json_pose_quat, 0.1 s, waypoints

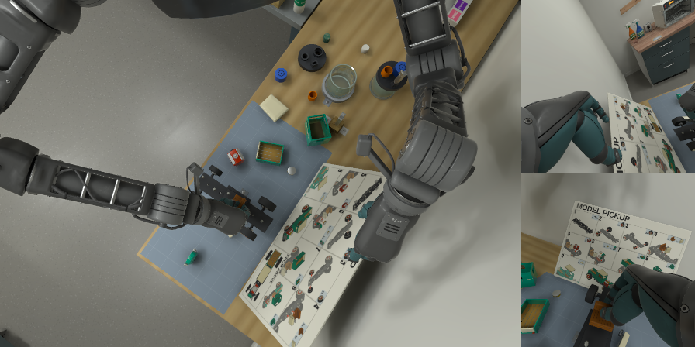R 411 -125 147, -22 27 -94, 77 64 0, 0, tips 15 37 124, 17 56 125, 7 45 63, -10 43 55. L 538 67 406, 0 0 -100, -82 57 0, 35, tips 15 -12 124, 15 -81 125, 7 -44 74, -10 -40 66. Base. Camera 492 -100 1040, -16 5 -99, 28 96 1
{"right": {"position": [0.411, -0.125, 0.147], "rotation": [0.159, -0.419, -0.891, -0.075], "gripper": 0.000, "thumb": [0.015, 0.037, 0.124], "index": [0.017, 0.056, 0.125], "middle": [0.007, 0.045, 0.063], "ring": [-0.010, 0.043, 0.055]}, "left": {"position": [0.538, 0.067, 0.406], "rotation": [0.001, -0.462, 0.887, 0.000], "gripper": 0.035, "thumb": [0.015, -0.012, 0.124], "index": [0.015, -0.081, 0.125], "middle": [0.007, -0.044, 0.074], "ring": [-0.010, -0.040, 0.066]}, "base": [0.000, 0.000, 0.000]}

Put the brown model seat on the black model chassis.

{"right": {"position": [0.410, -0.125, 0.139], "rotation": [0.149, -0.458, -0.872, -0.087], "gripper": 0.001, "thumb": [0.016, 0.047, 0.121], "index": [0.018, 0.046, 0.122]}, "left": {"position": [0.537, 0.067, 0.407], "rotation": [0.003, -0.466, 0.885, -0.001], "gripper": 0.036, "thumb": [0.014, -0.013, 0.124], "index": [0.014, -0.081, 0.125], "middle": [0.007, -0.044, 0.073], "ring": [-0.010, -0.041, 0.065]}}
